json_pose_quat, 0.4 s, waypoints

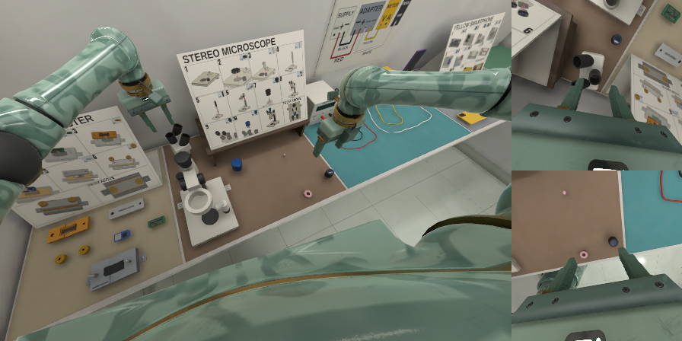R 399 -338 177, 0 0 -100, 13 -99 0, 77. L 617 156 214, 1 0 -100, -34 94 0, 47. Base. Camera 133 -19 605, 50 -15 -85, -28 -96 0
{"right": {"position": [0.399, -0.338, 0.177], "rotation": [0.001, 0.998, 0.067, -0.001], "gripper": 0.077}, "left": {"position": [0.617, 0.156, 0.214], "rotation": [0.004, -0.171, 0.985, 0.000], "gripper": 0.047}, "base": [0.000, 0.000, 0.000]}

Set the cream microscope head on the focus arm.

{"left": {"position": [0.627, 0.158, 0.140], "rotation": [0.005, -0.196, 0.981, 0.000]}}
